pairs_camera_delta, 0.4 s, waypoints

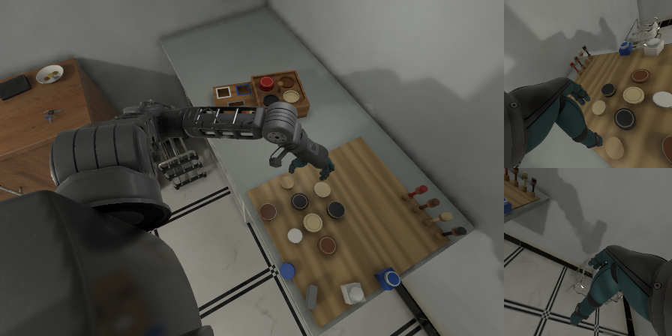R 342 646 322, 0 44 90, 95 -28 14, 96, tips 15 -12 123, 21 106 124, 4 106 125, -13 107 122. L 164 13 665, 0 43 90, -99 -14 7, 75, tips 15 -2 125, 24 -92 125, 7 -92 125, -10 -40 66. Base. Head 72 64. Camera 1501, 0 -44 -90

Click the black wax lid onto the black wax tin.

R: position x=+0 y=+0 z=+0 index index_x=+0 index_y=+0 index_z=+0 middle middle_x=+0 middle_y=+0 middle_z=+0 ring ring_x=+0 ring_y=+0 ring_z=+0 | L: position x=-4 y=+75 z=+33 rotation rx=-0.4 ry=+3.3 rz=+6.9 grip=+1 thumb thumb_x=+0 thumb_y=+1 thumb_z=+0 index index_x=+0 index_y=+0 index_z=+0 middle middle_x=+0 middle_y=+0 middle_z=+0 ring ring_x=+0 ring_y=+0 ring_z=-1 | base forward=+0 left=+0 turn_left=+0.0 | head pan=-0.1 tilt=+0.0
